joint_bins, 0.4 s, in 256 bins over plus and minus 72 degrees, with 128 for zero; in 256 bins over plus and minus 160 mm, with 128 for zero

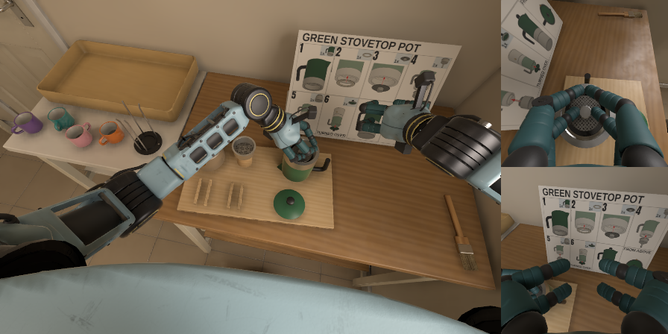R joints 22 69 -39 133 22 -55 146, 517 -227 256, 81 14 -57, 18 -98 0, 32, tips 19 -24 109, 19 24 109, -19 24 109, -19 -24 109. L joints 31 6 -42 83 54 -72 45, 478 -92 133, 6 -67 -74, -100 -9 0, 0, tips 18 8 130, 19 -8 130, -19 -15 130, -19 17 130. Torso joints 843. Base. Head 8 62. Camera 115 7 674, 46 7 -88, 14 -99 0

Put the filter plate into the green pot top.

128 128 128 128 128 128 128 74 128 128 128 128 128 128 128 128 128 128 128 128 128 128 128 128 128 128 128 68 128 136 128 128 120 128 128 120 129 128 133 129 128 128 128 128 128 128
